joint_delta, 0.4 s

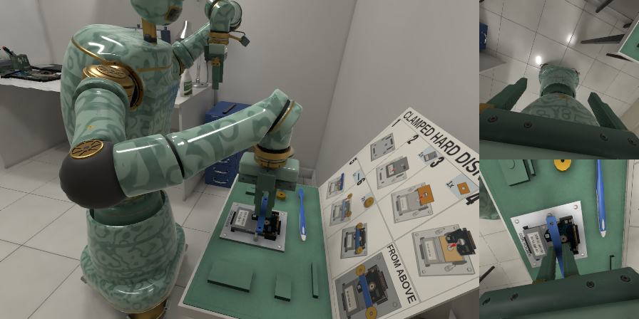R joints 86 69 -60 108 130 -127 2, 503 -378 56, 1 -1 -100, 99 -17 1, 13. L joints 146 27 -87 123 164 -106 130, 342 69 227, 0 0 -100, 0 -100 0, 110. Torso joints 169. Base. Camera 448 -805 397, -1 88 -47, 100 5 7

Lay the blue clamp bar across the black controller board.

R501500496515504502515487 B500500500
